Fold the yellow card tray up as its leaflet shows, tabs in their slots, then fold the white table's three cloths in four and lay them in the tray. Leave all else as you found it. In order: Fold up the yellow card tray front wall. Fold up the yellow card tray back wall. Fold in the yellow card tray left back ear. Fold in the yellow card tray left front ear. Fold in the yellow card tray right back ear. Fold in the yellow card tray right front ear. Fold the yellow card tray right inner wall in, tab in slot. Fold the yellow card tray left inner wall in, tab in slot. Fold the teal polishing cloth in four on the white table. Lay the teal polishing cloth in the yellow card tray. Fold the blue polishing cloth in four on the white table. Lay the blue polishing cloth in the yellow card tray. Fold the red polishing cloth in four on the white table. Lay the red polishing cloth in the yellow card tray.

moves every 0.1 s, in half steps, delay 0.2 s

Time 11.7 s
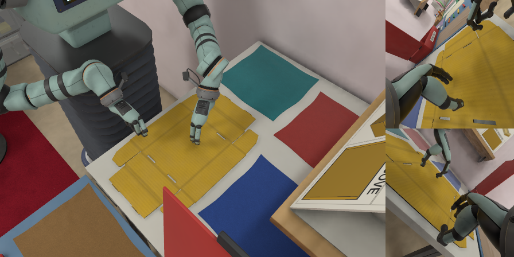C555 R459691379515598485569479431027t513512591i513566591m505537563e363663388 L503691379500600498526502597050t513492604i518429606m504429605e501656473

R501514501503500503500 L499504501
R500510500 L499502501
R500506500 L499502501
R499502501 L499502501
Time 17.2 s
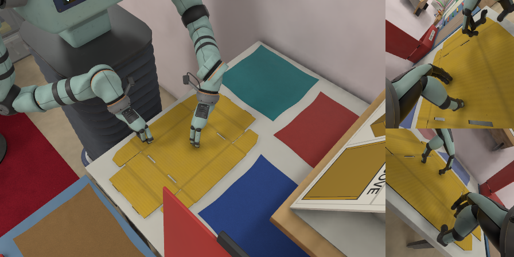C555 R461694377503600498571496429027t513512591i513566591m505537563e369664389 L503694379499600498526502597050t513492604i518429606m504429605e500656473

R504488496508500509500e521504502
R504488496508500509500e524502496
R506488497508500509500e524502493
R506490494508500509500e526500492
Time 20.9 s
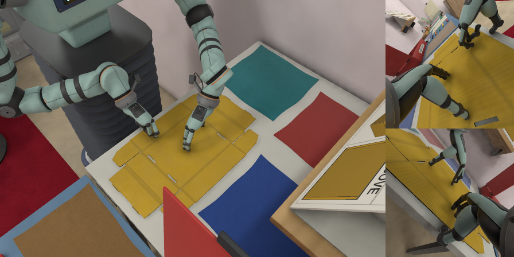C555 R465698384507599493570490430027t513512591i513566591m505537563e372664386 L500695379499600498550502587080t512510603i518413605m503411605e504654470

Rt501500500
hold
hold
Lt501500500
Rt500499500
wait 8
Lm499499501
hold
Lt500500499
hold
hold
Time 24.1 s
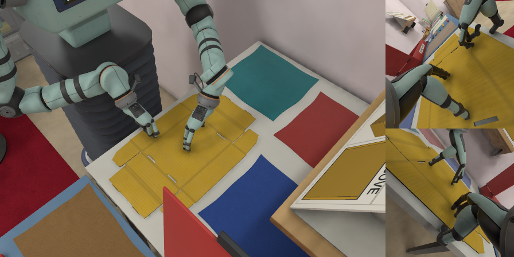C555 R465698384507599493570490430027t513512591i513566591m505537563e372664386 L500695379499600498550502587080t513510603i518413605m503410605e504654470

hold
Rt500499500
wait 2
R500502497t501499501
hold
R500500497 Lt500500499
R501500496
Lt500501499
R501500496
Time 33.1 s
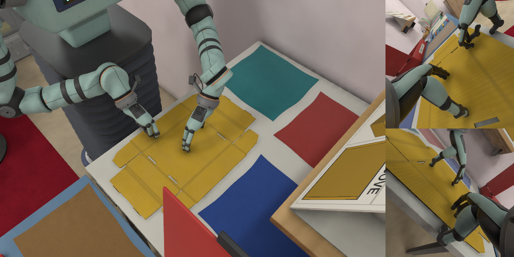C555 R465698383507599493570490430027t513512590i513566591m505537563e373664386 L500695378500600498550502587080t513507603i518411604m504411605e504654469

R506498494
R506498494
R504498496 Lm500504501
hold
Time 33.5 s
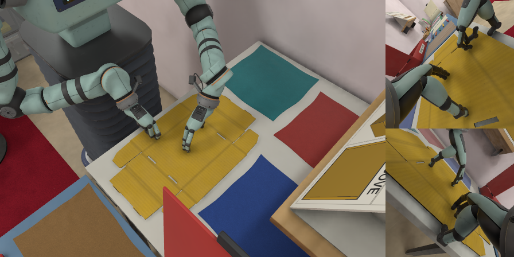C555 R466698383507599493570490430027t513512590i513566591m505537563e374664386 L500695378499600497550503587080t513507603i518411604m504411605e504654469

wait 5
Lt501499500m500503501
Rt500501500
R503498497
R504498496
hold
R504500496
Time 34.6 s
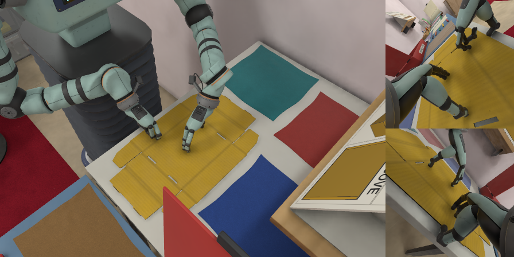C555 R467698382507599493570490430028t513511591i513566591m505537563e374664386 L500695378500600498550502587080t513507603i518411604m503410605e504654469

R504498496t499502500
R503496497
R503492497t499503499
R503490497 Lm501503501
R503490497t500504498
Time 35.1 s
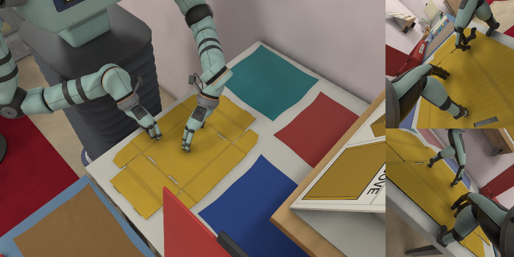C555 R467698382507599493570490430028t513510591i513566591m505537563e374664386 L500695378500600498550502587080t513507603i518411604m503410605e504654469

R503490497
R503490497 Lm502504501
Rt500504498 Lt502499500
Lm502504502
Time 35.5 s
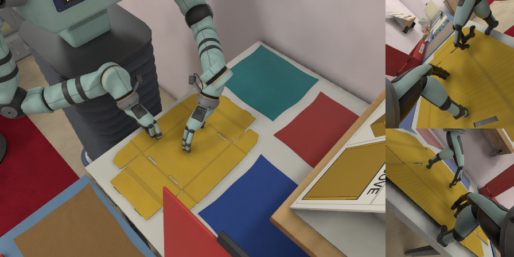C555 R467696382507599493570490430028t513511591i513566591m505537563e374664386 L500695378500600498549502587080t513507603i518411604m503410605e504654469

hold
Lm503504502
hold
R503494497t501503498
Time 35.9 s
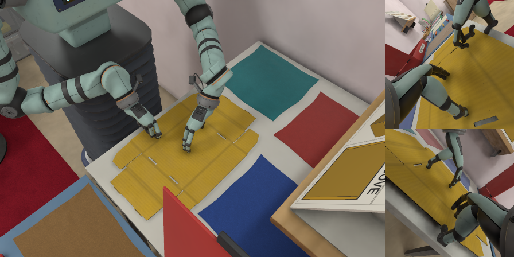C555 R467696382507599492570490430027t513512591i513566591m505537563e374664386 L500695378500600497549502587080t513506603i518411604m503410605e504654469

R504490496
R506488497
R506488497
R503490497t499500500
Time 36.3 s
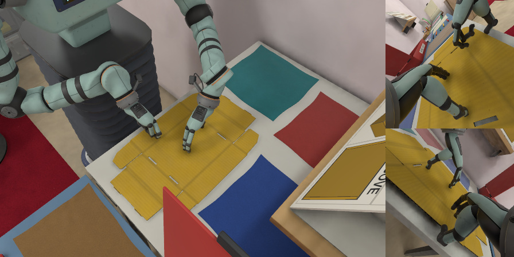C555 R467695381507599493570490430027t513512591i513566591m505537563e375664386 L501695378500600497549503587080t513506603i518411604m503410606e504654470

R501490499t499498501 L499512504503502500500
hold
R500496500t500498501 Lm502505500
hold
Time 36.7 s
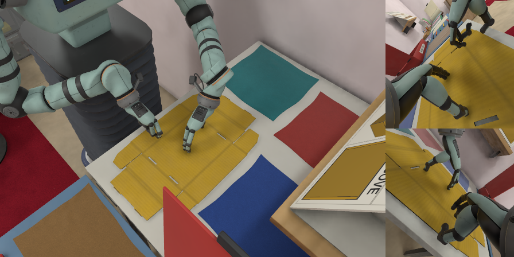C555 R468693381507599493570490430025t513514590i513566591m505537563e375664386 L501695378499600497549503587080t514506603i518411604m504410606e504654470

hold
Lt500499500
L497510506
hold
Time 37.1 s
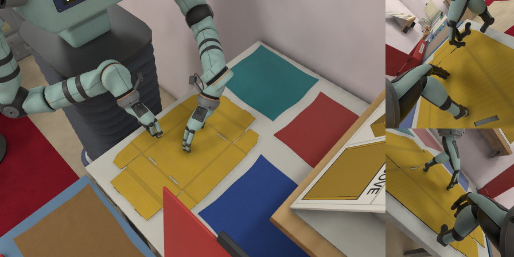C555 R468693381507599493570490430027t513512591i513566591m505537563e376664386 L501695378500600498550502587080t514507602i518411604m504410605e504654469

Lm502504502
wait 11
Lm502505501
hold
hold
Lt500499500
hold
hold
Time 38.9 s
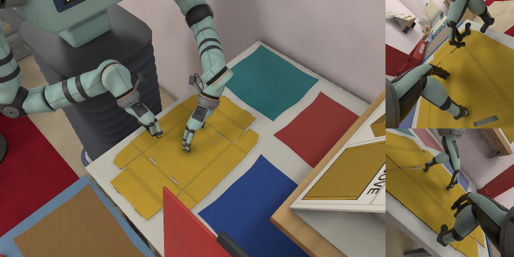C555 R468693381507599493570490430027t513512591i513566591m505537563e376664387 L500695378499600497550503587080t513507602i518411604m504410605e504654470

hold
Lm501504502
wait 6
Lm502504501
hold
hold
hold
hold
hold
Lm502504500
hold
R494496503499498499500
R489496508494496494500e483496486 L499506504
R486496511494494491500 L499504504
R484496513494494491500 L499502504m501505502
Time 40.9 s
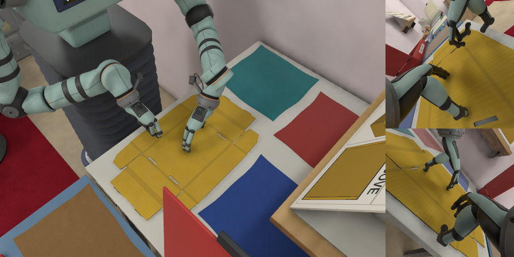C555 R467693381508599492571489430027t513512591i513566591m505537563e375664386 L500695378499600498550502587080t513507602i518411604m504410605e504654469

R484496513493494493500 L496500507
R484496513493494493500 L491500511
R483496511494492491500 L489502511t500503501m501504501
R483496511494492491500 L489502511503502500500t499504501m501503501
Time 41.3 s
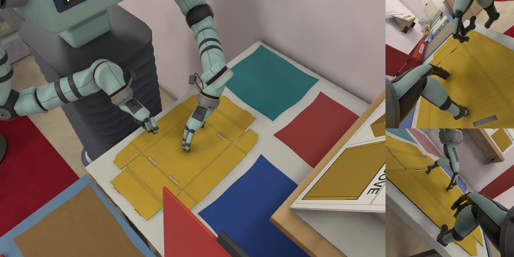C555 R465692383514598488573481434027t513512591i513566591m505537563e370663383 L500695378499600498550502587080t513506602i518411604m504411605e504654470

R484496513493494493500 L489502514t500504501
R484496513493494493500 L489502514t500502500m501502501
R484496513494494491500 L489502514501502499500
R481496513494492491500 L487502513m501502500
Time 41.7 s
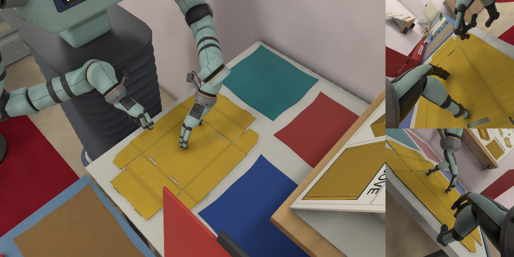C555 R461692386521597484575474439027t513512591i513566591m505537563e364662381 L498695381499600498550502586080t513510603i518411604m504412606e503655472

R483496511493492493500 L487502513m501502500
R484498513493494493500e485492484 L487502513503502500500m501501500
R484496513494494491500 L489502514
R484496513494494491500 L489502514
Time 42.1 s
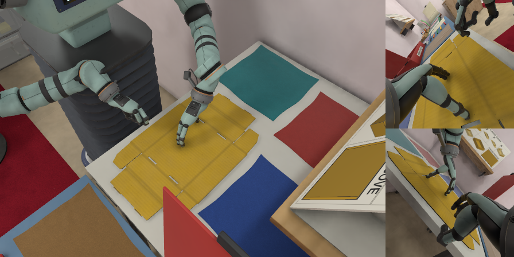C555 R458691388528594481576466445027t513512591i513566591m505537563e360660379 L496695383499600498551502586080t513511603i518411604m504412605e502656475

R487498510494494494500 L487502513501502499500
R493498504 L487502513
L491502511
hold
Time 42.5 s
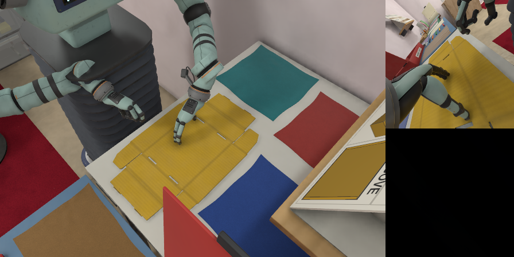C555 R455691390534592478577460450027t513512591i513566591m505537563e356658377 L493695385499600498552502586080t513511603i518411604m504410605e502656477

hold
hold
R507498499503504503500 L499496504e497502497
R516498499507506507500 L500490503m500502501e497500497
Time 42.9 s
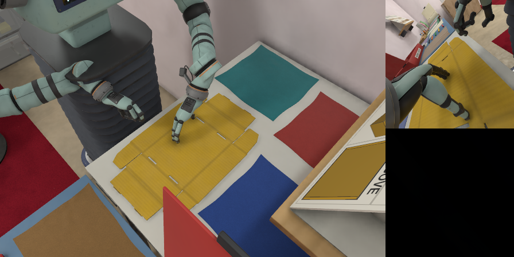C555 R455691390534591478577459450027t513512591i513566591m505537563e356658376 L492695386499600498552502586080t513511603i518411604m504410605e501657478

R518498499508506509500 L500486500
R517500497507506510500 L501484499m499499500
R517500497506508509500 L507490493
R517500497506508509500 L514494486m500498499
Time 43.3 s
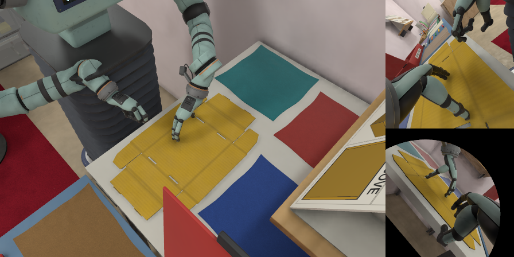C555 R458692390528594481577466446027t513512591i513566591m505537563e359659379 L493693386499600499552502585080t513511603i518411604m504412606e501657477

R516500496507506510500 L519496482500498500500
R517498497508506509500 L519496479501498499500
R517498497508506509500 L517498480501498499500
R516500499507506510500 L519498482
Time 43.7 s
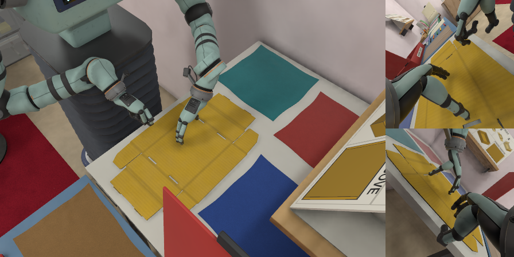C555 R462692389520597485576475440027t513512591i513566591m505537563e365662383 L496692383499600499551501586080t513511603i518411604m504410605e503655474

R516500499506508509500 L519496482500498500500
R517500497506508509500 L517496483
R517500497507506510500 L510500490
R516500496507506507500 L503504497
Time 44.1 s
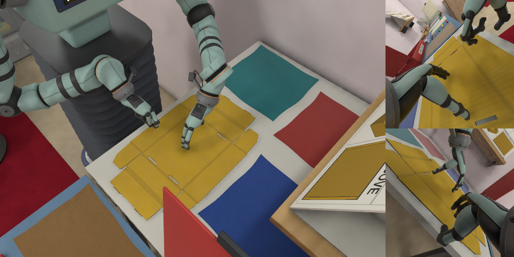C555 R466693388513599489574483435027t513512591i513566591m505537563e371664387 L500692378499600500550500586080t513511603i518411604m504410605e505653470

R509502497504504504500 L499506501
R503502500 L497506503
R500504500 L499506501
R499504499 L497504500
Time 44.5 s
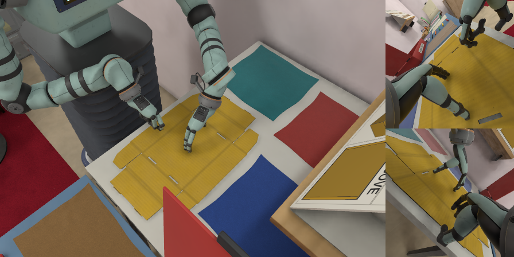C555 R469694388507599493572490432027t513512591i513566591m505537563e376665391 L501694378499600500550501586080t513511603i518411604m504410605e505653468

R500504497e502500487 L497504500
R501506499 L499506501501500499500
R500506500 L499508501
R501504499 L499508501m500500501
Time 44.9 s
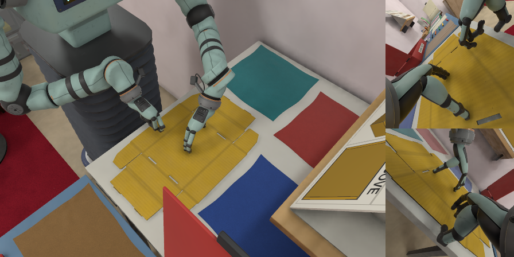C555 R469695387507599493572490432027t513512591i513566591m505537563e376665390 L501695378499600499550501587080t513511603i518411604m503410605e505653468

L499510501
L500512500
Lm500500502
L499512501
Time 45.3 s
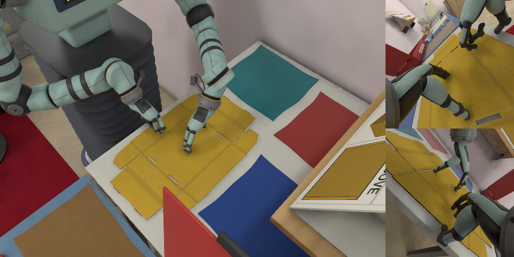C555 R469696387508599493572490432027t513512591i513566591m505537563e377665389 L501695378499600498550502587080t513511603i518411604m504410604e504653469

R499498499
hold
Lt500499500
hold
R500498497
Lm499500502
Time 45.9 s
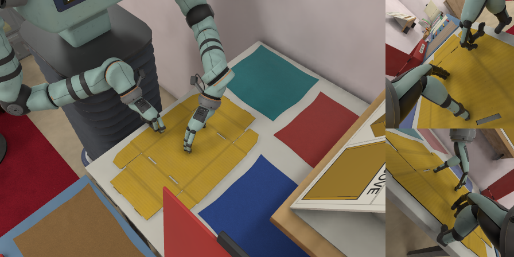C555 R469696387508599493572490432027t513512591i513566591m505537563e376665389 L501695378499600497550503587080t513511603i518411604m504410605e504654469

hold
hold
hold
Lt500498500
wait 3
Lt500499500m500499501
Lt500498501
R500500497 Lt500497501
R500502497 Lt500496501
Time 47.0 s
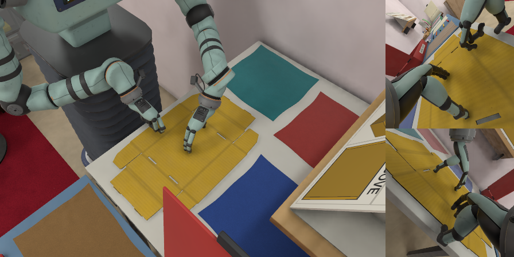C555 R469696387508599493572489432027t513512591i513566591m505537563e376665389 L501695378499600497550503587080t513510603i518411604m503410605e504654469

R500504497 Lt500496501
R500504497 L499514499t501495501
R501502499 Lt501496501
R501502499 Lt500497500
